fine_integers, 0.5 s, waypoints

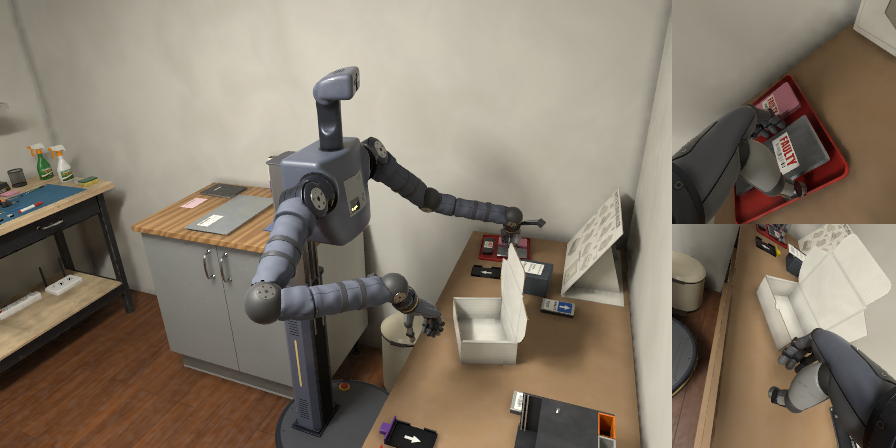R 388 -219 955, -1 0 -100, 45 89 0, 35, tips 15 22 125, 21 72 125, 4 72 126, -12 72 121, -28 75 109. L 520 597 824, 0 0 -100, 12 -99 0, 84, tips 14 3 124, 21 -96 125, 4 -96 125, -13 -97 122, -27 -97 106. Base. Camera 730 -1289 1789, -43 81 -41, 89 44 -7
38786,-21907,95476,-7185,-30494,33,3450,1517,2216,12458,2080,7159,12518,411,7173,12575,-1228,7238,12149,-2756,7471,10919,52007,59704,82442,-31357,-1895,3,8425,1443,325,12391,2145,-9610,12522,412,-9590,12506,-1257,-9676,12158,-2738,-9699,10613,0,0,0

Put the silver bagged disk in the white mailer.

38813,-21824,95478,-7184,-30489,37,3458,1532,2207,12462,2077,7172,12518,414,7167,12579,-1231,7220,12145,-2767,7404,10919,51950,59703,82140,-31303,-1893,67,6082,1527,-622,12471,2047,-8923,12514,417,-9073,12505,-1253,-8520,12155,-2728,-8839,10915,8,0,-3
